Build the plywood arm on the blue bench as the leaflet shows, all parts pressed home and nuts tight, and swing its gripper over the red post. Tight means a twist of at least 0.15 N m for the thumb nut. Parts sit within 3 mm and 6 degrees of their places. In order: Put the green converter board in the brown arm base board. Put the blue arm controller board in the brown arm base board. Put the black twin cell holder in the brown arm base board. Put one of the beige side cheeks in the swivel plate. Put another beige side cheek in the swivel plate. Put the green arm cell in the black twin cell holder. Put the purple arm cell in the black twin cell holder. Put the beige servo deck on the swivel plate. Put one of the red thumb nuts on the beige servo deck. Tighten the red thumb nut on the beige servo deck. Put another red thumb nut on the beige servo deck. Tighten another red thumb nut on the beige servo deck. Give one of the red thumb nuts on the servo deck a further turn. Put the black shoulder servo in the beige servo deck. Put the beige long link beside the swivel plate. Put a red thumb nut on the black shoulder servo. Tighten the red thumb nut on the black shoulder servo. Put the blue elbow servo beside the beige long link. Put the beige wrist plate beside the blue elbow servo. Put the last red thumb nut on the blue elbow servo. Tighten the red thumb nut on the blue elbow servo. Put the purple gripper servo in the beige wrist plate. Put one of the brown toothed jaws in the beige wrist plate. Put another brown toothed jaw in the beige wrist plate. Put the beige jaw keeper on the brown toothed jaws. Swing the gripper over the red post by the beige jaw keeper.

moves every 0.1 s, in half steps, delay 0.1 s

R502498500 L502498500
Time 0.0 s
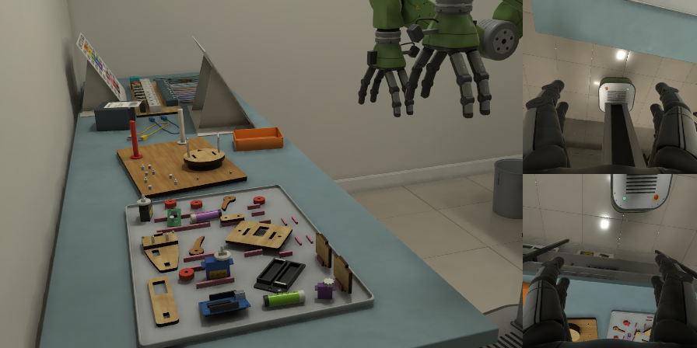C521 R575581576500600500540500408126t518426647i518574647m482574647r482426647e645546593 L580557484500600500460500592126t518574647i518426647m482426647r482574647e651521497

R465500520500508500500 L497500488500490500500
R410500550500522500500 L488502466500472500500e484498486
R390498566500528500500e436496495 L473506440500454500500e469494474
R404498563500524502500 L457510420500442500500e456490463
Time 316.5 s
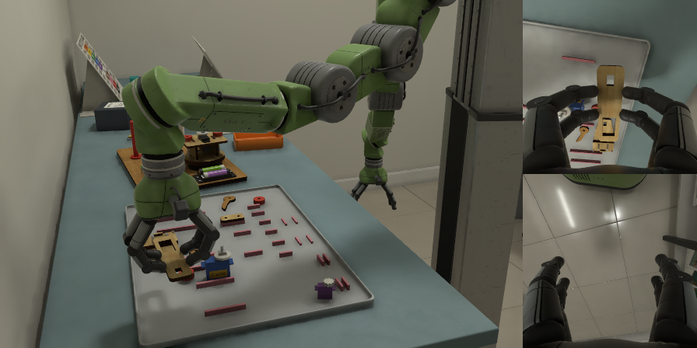C521 R593698680500600500400500495126t518426647i518574647m482574647r482426647e586585622 L463603428500600500407500464028t518522630i518478630m482478629r482522630e524549475

L502498501
hold
hold
hold
L502464501
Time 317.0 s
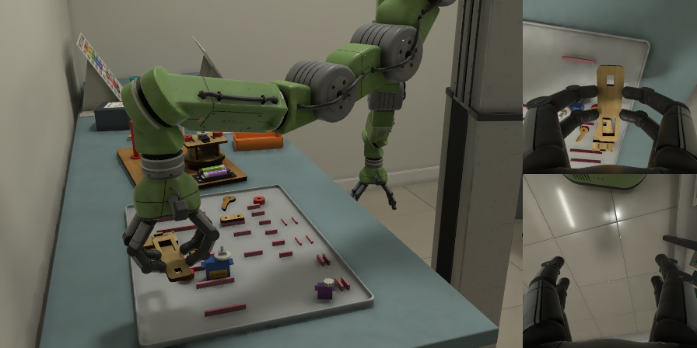C521 R593698680500600500400500495126t518426647i518574647m482574647r482426647e586585622 L463603428500600500407500463028t518522630i518478630m482478629r482522630e524548475

L502432505
L500410529
L501414562
L498440598
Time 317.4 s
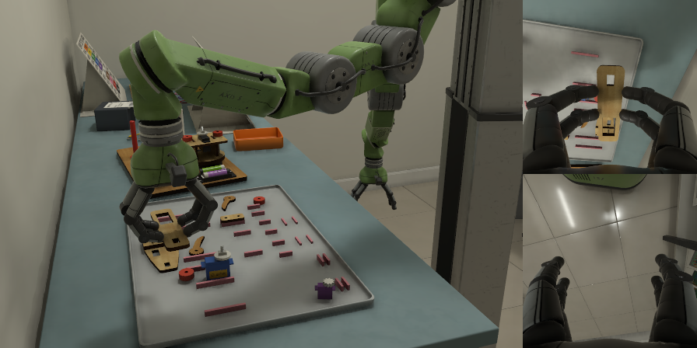C521 R593698680500600500400500495126t518426647i518574647m482574647r482426647e586585622 L463589431499600500407499463028t518522630i518478630m482478629r482522630e524545476

Re500502500 L495474623e515494568
Re500504500 L495496634e521494575
L497500634
L497502634501498498500
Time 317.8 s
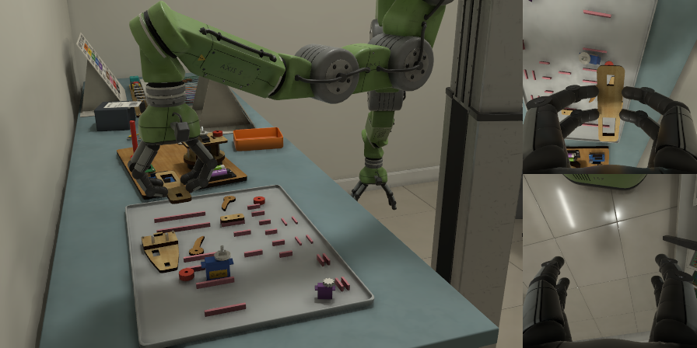C521 R593698680500600500400500495126t518426647i518574647m482574647r482426647e586585622 L462584457499600499407499463028t518522630i518478630m482478629r482522630e527544489

L493500633
L491500632
L489500633
L489500633
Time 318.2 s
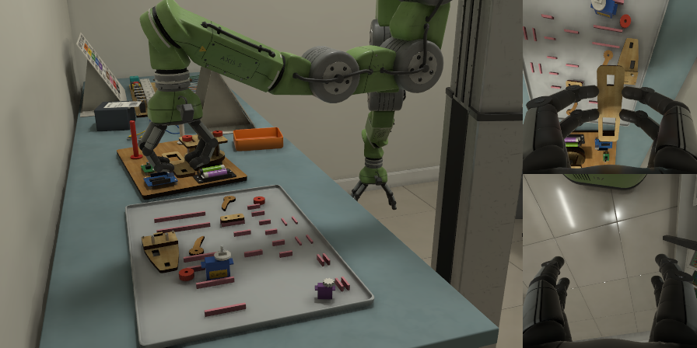C521 R593698680500600500400500495126t518426647i518574647m482574647r482426647e586585622 L460584484499600499407499463028t518522630i518478630m482478629r482522630e530547502

L490500631
L494500631
L497500630
L500500632503498499500
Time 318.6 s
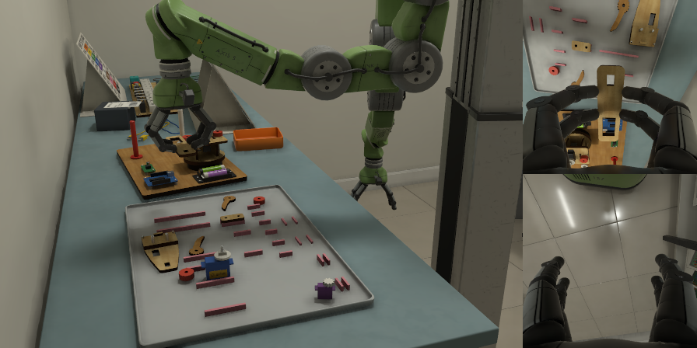C521 R593698680500600500400500495126t518426647i518574647m482574647r482426647e586585622 L457584512500600499407499462028t518522630i518478630m482478629r482522630e530548514

L501500630
L504498629
L506498630i500509495m500508497r500492496
L504500629
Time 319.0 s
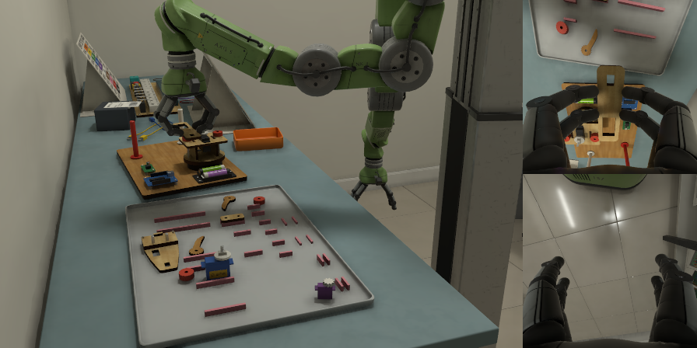C521 R593698680500600500400500495126t518426647i518574647m482574647r482426647e586585622 L458584540500600499408500462028t518522630i518478630m482478629r482522630e528549525

L501500630
L497498628
L496498625
L497500615
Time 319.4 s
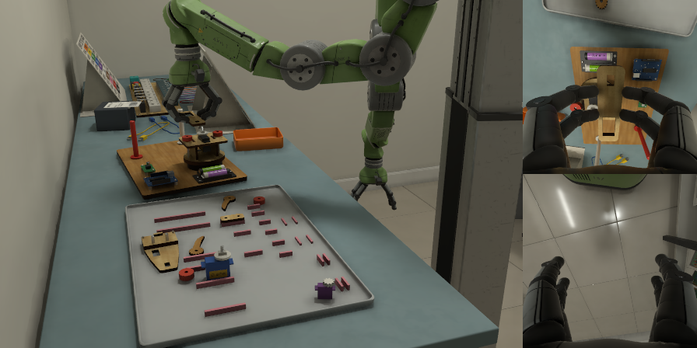C521 R593698680500600500400500495126t518426647i518574647m482574647r482426647e586585622 L457584568501600499408500462028t518522630i518478630m482478629r482522630e524548538

L498506598
L499516570
L499528541
L500530515
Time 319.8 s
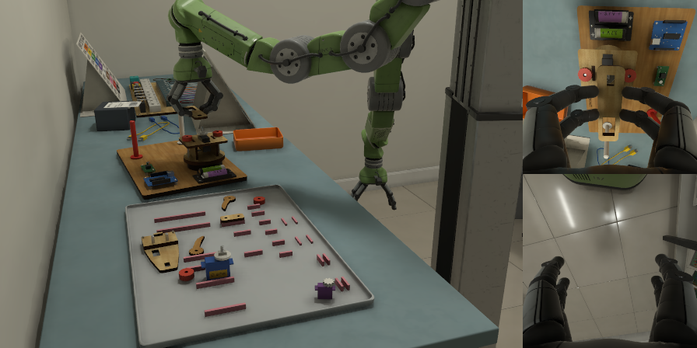C521 R593698680500600500400500495126t518426647i518574647m482574647r482426647e586585622 L457587588501600499408500462028t518522630i518478630m482478629r482522630e520547550

L500524500
L502512496
hold
hold
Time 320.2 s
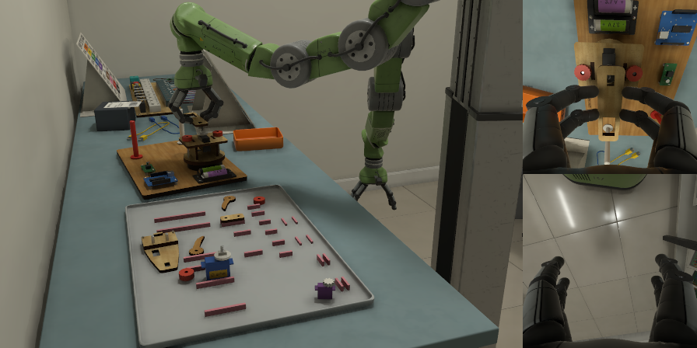C521 R593698680500600500400500495126t518426647i518574647m482574647r482426647e586585622 L456592589500600500408500462028t518522630i518478630m482478629r482522630e520550551

hold
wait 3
L501498494
hold
hold
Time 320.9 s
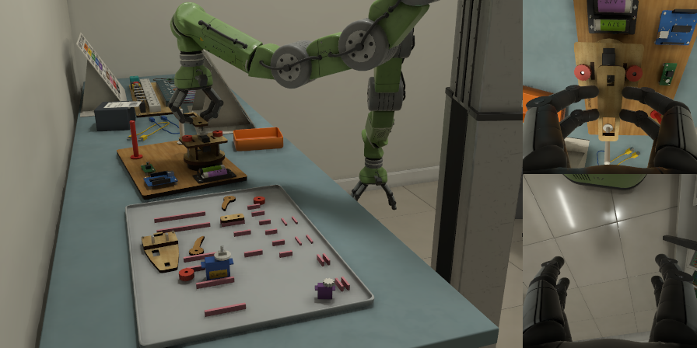C521 R593698680500600500400500495126t518426647i518574647m482574647r482426647e586585622 L456592589500600500408500462028t518522630i518478630m482478629r482522630e520550551

hold
L505502498499498502500
L507504499
L507502499
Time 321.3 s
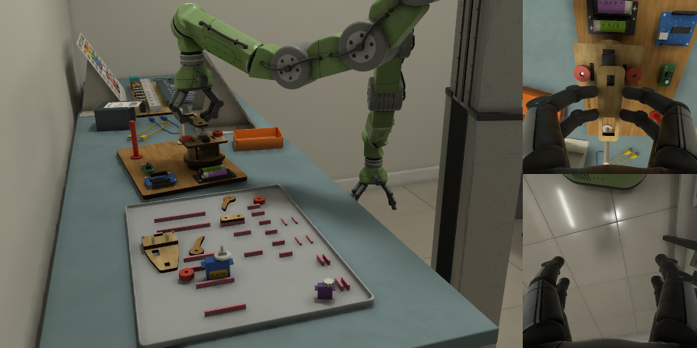C521 R593698680500600500400500495126t518426647i518574647m482574647r482426647e586585622 L457592588499600499408499461028t518522630i518478630m482478629r482522630e520550551

hold
hold
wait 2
L503498499503500499500
L504498502
